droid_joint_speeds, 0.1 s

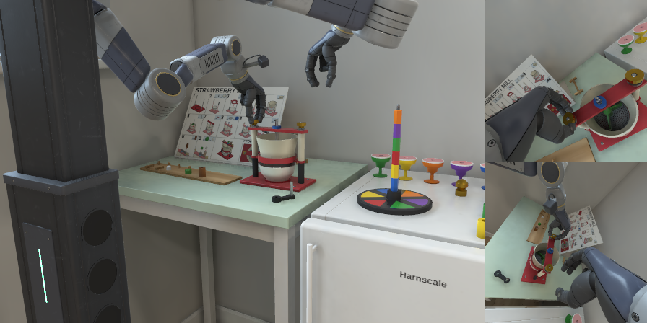R joints 45 74 -70 73 95 -77 -46, 562 -192 1152, 0 0 -100, 37 93 0, 35, tips 15 22 124, 23 71 125, 6 73 125, -10 40 66, -21 39 59. L joints -57 43 54 82 -35 -70 -1, 573 26 1041, 0 0 -100, -100 2 0, 18, tips 15 -29 124, 24 -61 126, 7 -63 125, -10 -43 56, -22 -41 51. Torso joints 752. Base. Camera -564 -655 1218, 82 53 -23, 53 -85 -3

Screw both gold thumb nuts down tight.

[-0.51, -0.13, -0.09, -0.46, 0.10, -0.06, -0.68, 0.60, 0.011, -0.003, -0.005, 0.000, 0.000, 0.000, 0.000, 0.000, 0.000, 0.000, 0.000, 0.000, 0.000, 0.000, 0.000, 0.00, -0.01, 0.01, -0.01, 0.01, 0.02, 0.01, 0.96, 0.000, 0.000, 0.000, 0.000, 0.000, 0.000, 0.000, 0.000, 0.000, 0.000, 0.000, 0.000, 0.000, 0.000, 0.000, 0.007, 0.000, 0.000, 0.00]
